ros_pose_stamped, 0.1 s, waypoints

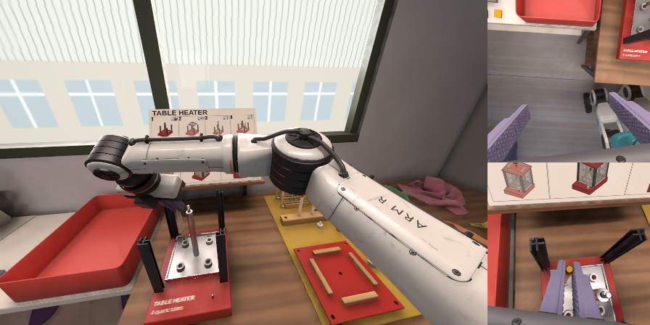R 596 16 212, 49 -25 -84, -45 -89 0, 11. L 380 330 394, 0 0 -100, 0 -100 0, 128. Base. Head -21 24. Camera 157 -33 530, 86 -32 -40, -35 -94 0
right_pose: {position: {x: 0.5958, y: 0.0158, z: 0.2116}, orientation: {x: 0.932, y: -0.222, z: 0.278, w: 0.068}}
right_gripper: {position: 0.0109}
left_pose: {position: {x: 0.3797, y: 0.3297, z: 0.3942}, orientation: {x: -1.000, y: 0.000, z: 0.000, w: 0.000}}
left_gripper: {position: 0.1280}
base: {forward: 0.0000, left: 0.0000, turn_left: 0.000}
head: {pan: -0.359, tilt: 0.414}

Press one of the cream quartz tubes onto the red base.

right_pose: {position: {x: 0.5957, y: 0.0153, z: 0.2113}, orientation: {x: 0.932, y: -0.224, z: 0.276, w: 0.068}}
right_gripper: {position: 0.0001}
left_pose: {position: {x: 0.3798, y: 0.3295, z: 0.3942}, orientation: {x: -1.000, y: 0.000, z: 0.000, w: 0.000}}
base: {forward: 0.0004, left: 0.0000, turn_left: 0.000}
